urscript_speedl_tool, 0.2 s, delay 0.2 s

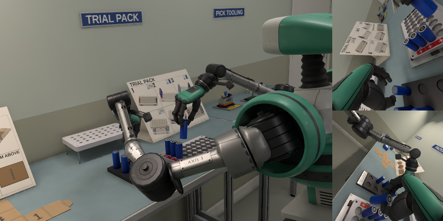R 44 356 1090, -27 96 0, -79 -22 -57, 18, tips 15 30 124, 24 63 125, 6 63 125, -10 42 56, -22 42 51. L -166 421 1107, -29 94 17, -39 4 -92, 32, tips 15 -23 124, 24 -70 125, 6 -70 125, -10 -40 66, -22 -39 59. Base. Camera 529, -2 27 96, 100 6 0

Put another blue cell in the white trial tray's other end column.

speedl(in_tool([0.041, -0.002, 0.137, 0.22, -0.15, -0.19]), a=5) # right
rq_move(245) # right
set_thumb([0.000, 0.000, 0.000]) # right
set_index([0.000, 0.000, 0.000]) # right
set_middle([0.000, 0.000, 0.000]) # right
set_ring([0.000, 0.000, 0.000]) # right
set_little([0.000, 0.000, 0.000]) # right
speedl(in_tool([0.000, 0.000, 0.002, 0.00, 0.00, 0.00]), a=5) # left
rq_move(171) # left
set_thumb([0.000, 0.000, 0.000]) # left
set_index([0.000, 0.000, 0.000]) # left
set_middle([0.000, 0.000, 0.000]) # left
set_ring([0.000, 0.000, 0.000]) # left
set_little([0.000, 0.000, 0.000]) # left
set_base([0.000, 0.000, 0.00])
